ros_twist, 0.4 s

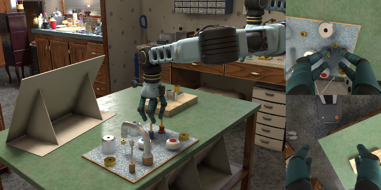R 343 61 1085, 0 0 -100, 0 100 0, 112, tips 19 -66 131, 19 66 131, -19 66 131, -19 -66 131. L 299 549 926, 0 0 -100, 48 -88 0, 27, tips 19 21 131, 19 -21 131, -19 -21 131, -19 21 131. Base. Camera -618 1008 1356, 86 -40 -32, -43 -90 -3

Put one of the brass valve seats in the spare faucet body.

right_twist: {linear: {x: 0.000, y: 0.000, z: 0.000}, angular: {x: 0.00, y: 0.00, z: 0.00}}
right_gripper: {position: 0.112}
right_thumb: {thumb_x: 0.000, thumb_y: 0.000, thumb_z: 0.000}
right_index: {index_x: 0.000, index_y: 0.000, index_z: 0.000}
right_middle: {middle_x: 0.000, middle_y: 0.000, middle_z: 0.000}
right_ring: {ring_x: 0.000, ring_y: 0.000, ring_z: 0.000}
left_twist: {linear: {x: -0.024, y: 0.199, z: -0.045}, angular: {x: 0.00, y: -0.01, z: 0.88}}
left_gripper: {position: 0.027}
left_thumb: {thumb_x: 0.000, thumb_y: 0.000, thumb_z: 0.000}
left_index: {index_x: 0.000, index_y: 0.000, index_z: 0.000}
left_middle: {middle_x: 0.000, middle_y: 0.000, middle_z: 0.000}
left_ring: {ring_x: 0.000, ring_y: 0.000, ring_z: 0.000}
cmd_vel: {linear: {x: 0.000, y: 0.000}, angular: {z: 0.000}}
